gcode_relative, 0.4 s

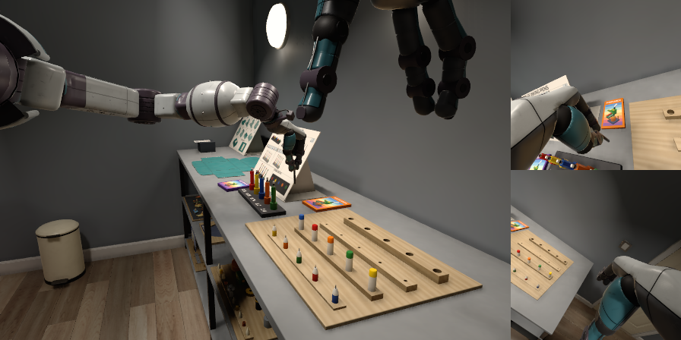R 546 -408 406, 0 0 -100, 100 0 0, 119, tips 21 -14 152, 30 130 154, 6 130 155. L 830 279 177, 7 3 -100, -89 -44 -8, 0, tips 22 -46 153, 25 -68 155, 9 -55 79. Base. Camera 323 -657 415, 36 90 -23, 93 -37 -2

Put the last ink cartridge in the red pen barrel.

T2 G91 G1 X-14.6 Y91.2 Z16.3
